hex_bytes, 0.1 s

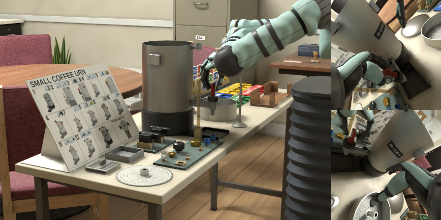R 197 353 1996, 0 100 0, -98 0 -21, 81, tips 13 -10 103, 18 89 104, 3 90 105. L 172 365 1830, 0 100 0, 91 0 -41, 21, tips 12 -22 104, 20 -55 105, 6 -56 105. Base. Camera 548, 0 24 97, 100 0 0

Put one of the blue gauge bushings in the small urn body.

800800800800800800000800800800800800800800800800800801780800800800BC5800800800800800800800800800800800800
